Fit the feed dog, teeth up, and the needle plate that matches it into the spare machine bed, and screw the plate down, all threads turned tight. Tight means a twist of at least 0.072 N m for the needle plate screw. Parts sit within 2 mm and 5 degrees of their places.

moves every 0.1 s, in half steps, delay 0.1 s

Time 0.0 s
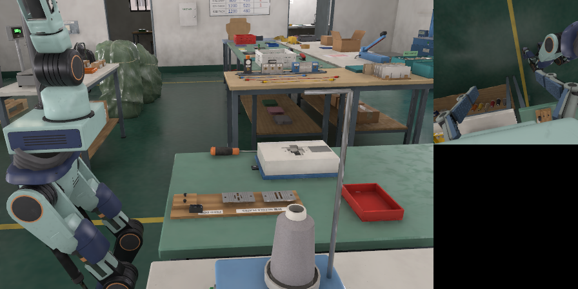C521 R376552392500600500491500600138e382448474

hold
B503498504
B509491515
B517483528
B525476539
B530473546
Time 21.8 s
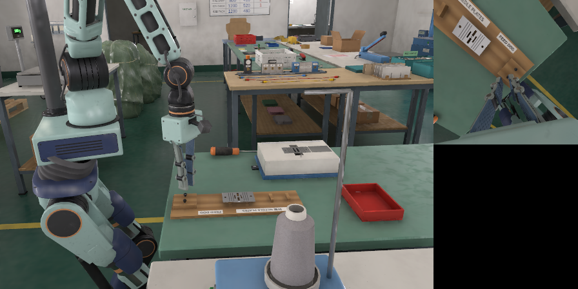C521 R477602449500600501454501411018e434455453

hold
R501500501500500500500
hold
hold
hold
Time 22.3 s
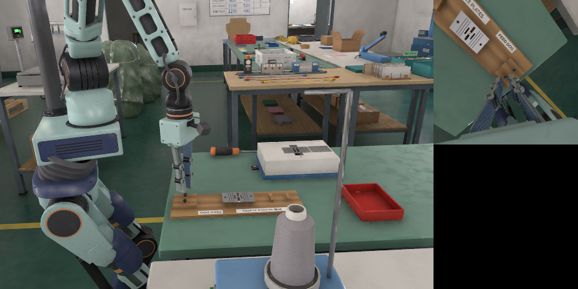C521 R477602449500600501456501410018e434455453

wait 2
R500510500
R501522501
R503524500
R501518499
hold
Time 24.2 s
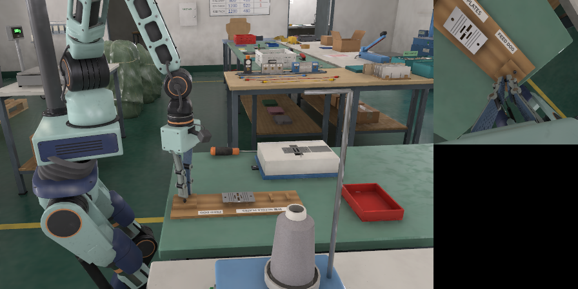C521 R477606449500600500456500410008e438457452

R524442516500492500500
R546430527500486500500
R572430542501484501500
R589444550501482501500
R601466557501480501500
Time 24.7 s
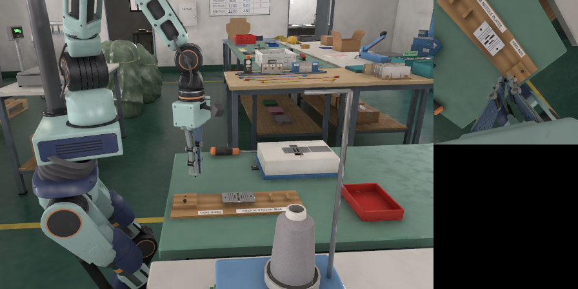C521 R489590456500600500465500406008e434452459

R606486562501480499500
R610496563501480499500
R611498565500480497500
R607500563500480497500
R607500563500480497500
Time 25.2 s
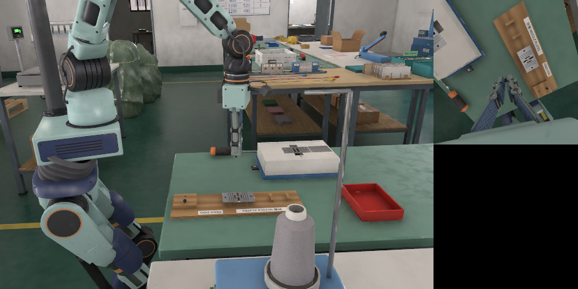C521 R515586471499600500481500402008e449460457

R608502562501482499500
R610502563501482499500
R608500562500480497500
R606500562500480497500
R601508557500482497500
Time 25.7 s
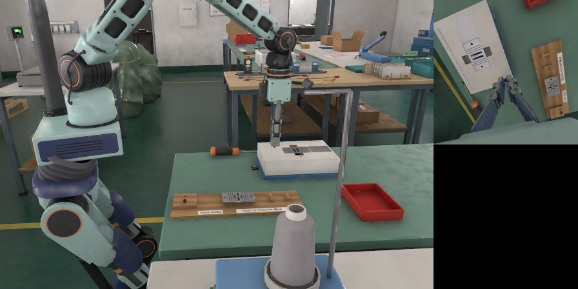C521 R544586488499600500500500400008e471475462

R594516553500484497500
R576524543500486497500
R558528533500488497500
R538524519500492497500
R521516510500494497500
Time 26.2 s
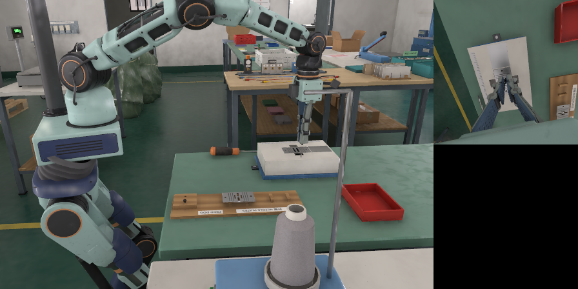C521 R567591502499600500514500401008e488495473

R510508504
R504504501
hold
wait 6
R500498500
hold
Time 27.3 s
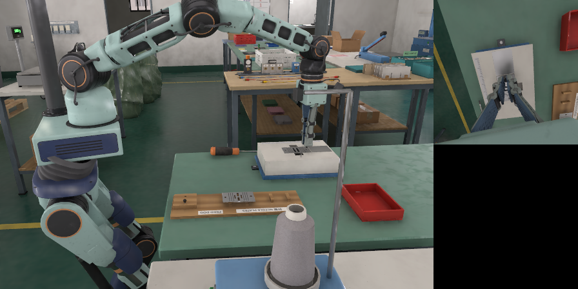C521 R570594503500600500517500401008e490498475

hold
hold
R503506500
R501512501
R500514500
R500510500
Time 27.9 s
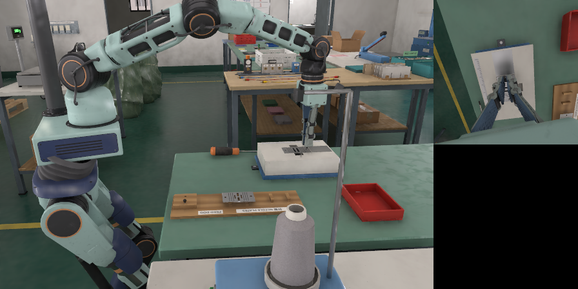C521 R570595503500600500517500401008e490499475

R500506500
hold
hold
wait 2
R500502500
R500504500500508500500
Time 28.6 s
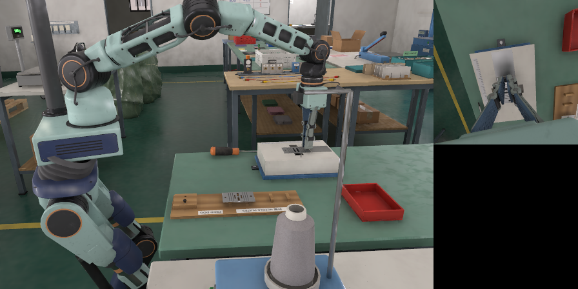C521 R570596503500600500517500401008e490500475

R500504500500542500500
R500502500500578500500
R500498500500602500500
R500500500500612500500e498490513
R500500500500614500500
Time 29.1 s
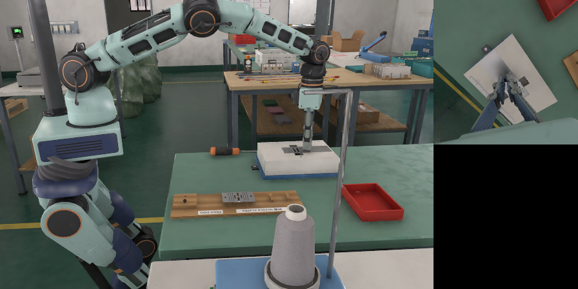C521 R570597503500600500456500410008e490498477

R500500500500614500500
R500500500500616500500
R500500500499616501500
R501500501499618501500
R500500503500616500500
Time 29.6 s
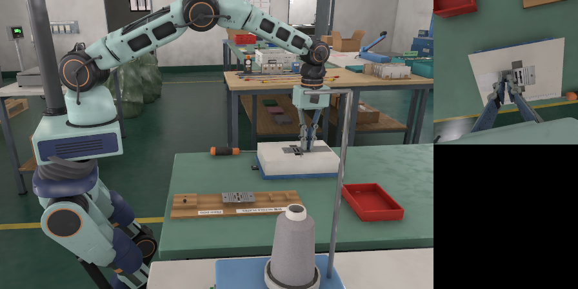C521 R570597503500600500400500508008e490495484

R501500501499614499500
R501500501500618500500
R501500501500616500500
R501500501500618500500
R501500501500614500500
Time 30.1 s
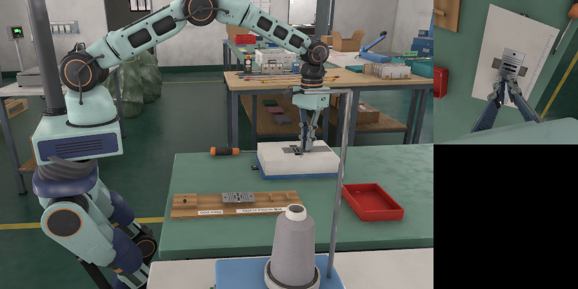C521 R570597503500600500451500587008e489494489

R501500501499616499500
R501500501497616500500
R501500501499614501500
R503500500500616500500
R501502499499614499500
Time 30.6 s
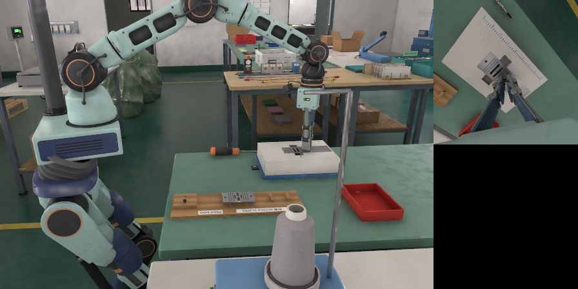C521 R570597503499600500555500584008e489494497

R501502499499616499500
R501502499500616500500
R501502499500616500500
R501502499497616500500
R501502499497618500500
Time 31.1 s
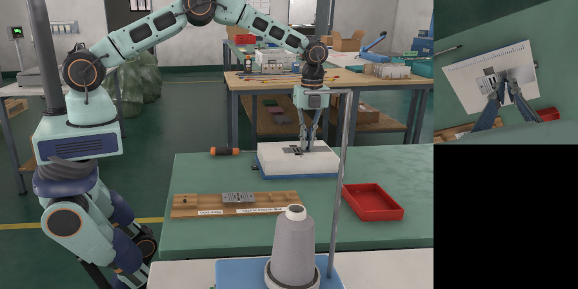C521 R570597503500600501600500492008e488495503

R501502499500618500500
R501502499500616500500
R499502499497614500500
R499502499497608500500
R499502499499594501500
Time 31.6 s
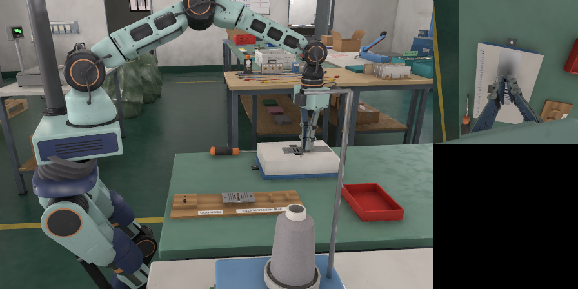C521 R570597503500600500530500405008e488497511

R500500500499558501500
R500500500500522500510
R500500500500504500507
hold
hold
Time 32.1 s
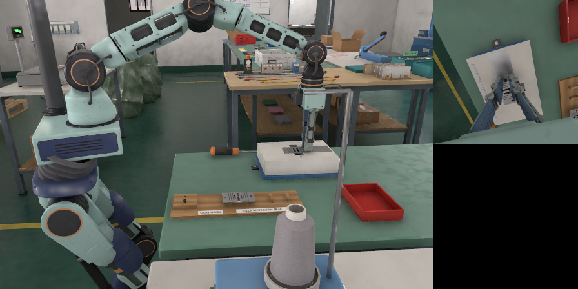C521 R570597503500600500504500400015e488498512

hold
hold
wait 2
R497482497500490500503
R490466493500476500500e487468487
R472460483500444500500
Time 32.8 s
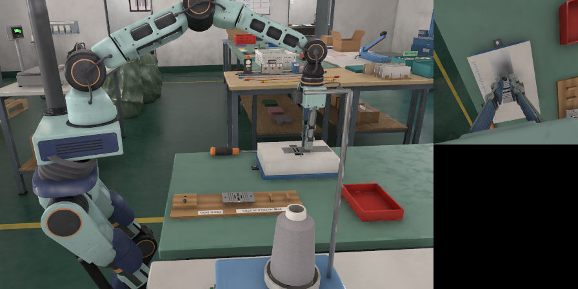C521 R570594503500600500509500400018e487497512

R456466470500412500500
R445478461500396500500
R440492458501394501500
R438498460501394501500
R438500460500394500500
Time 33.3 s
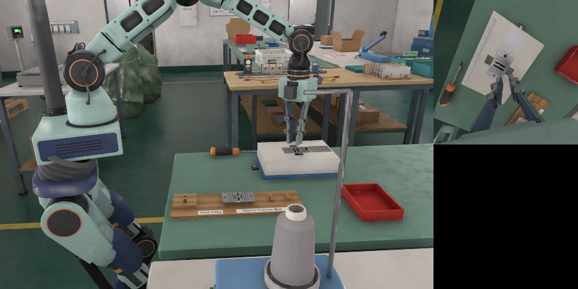C521 R556589494500600500581500441018e479480505

R437500458500392500500
R440500458500394503500
R440500458500394503500
R438498460500394500500
R438498460500396500500
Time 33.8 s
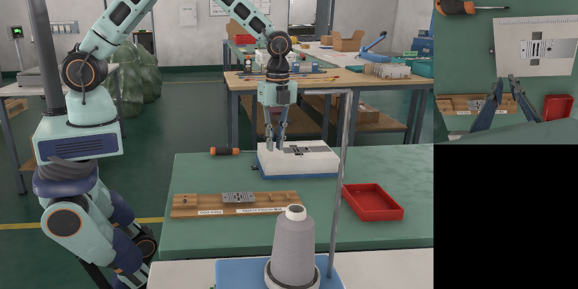C521 R539589483500600500593500537018e470468493

R438500457501392501500
R440500458500394503500
R440500458499396501500
R440500461500394500500
R440500458501392501500
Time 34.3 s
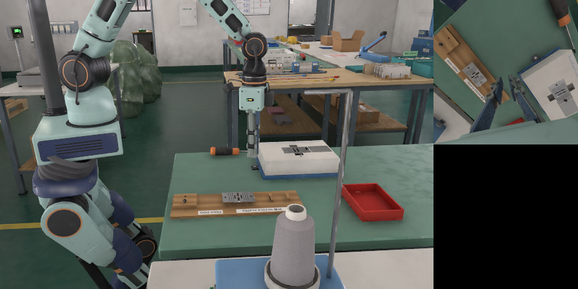C521 R522589471500600500519500598018e459459480

R438500457500394503500
R440500458499396501500e457484459
R438500460500394500500
R440500458501394501500
R438504460501392501500
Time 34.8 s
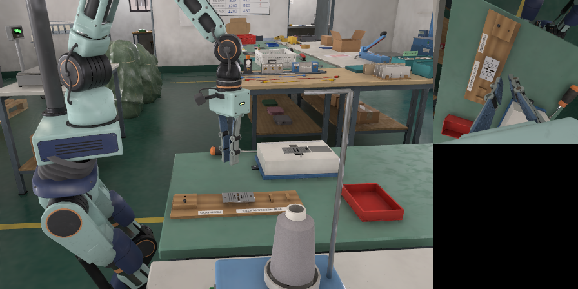C521 R504589459500600500421500562018e445454467

R438506460500394500500
R438514460500394500500
R441520460499392501500
R447528463499394501500
R447534463500394500500
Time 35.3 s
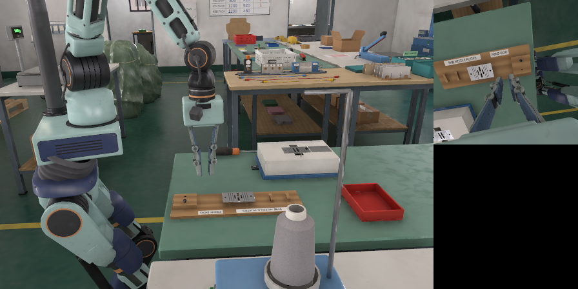C521 R489592449500600500403500476018e436453460

R451536467500400500500
R458536474500410500500
R470530481500430500500
R482518487499456501500
R492508494499478501500
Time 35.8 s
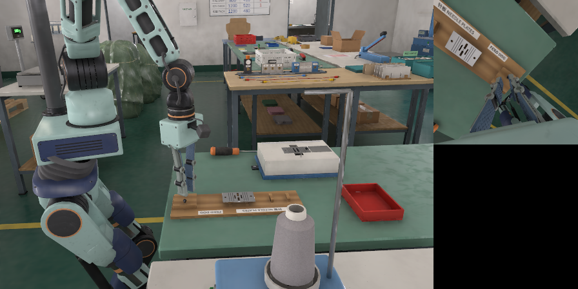C521 R478601441500600500452500412018e432457448

hold
R499500499
hold
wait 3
R500512500
R500522500
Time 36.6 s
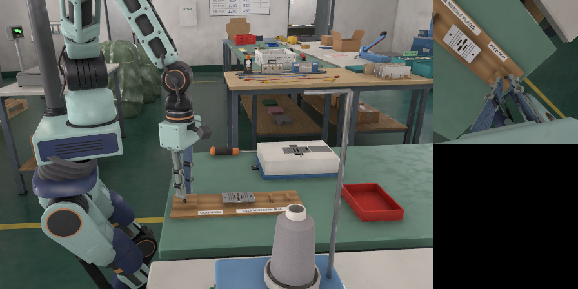C521 R478602441500600500454500411018e432457447

R500522500
R500518500
R500510500
hold
hold
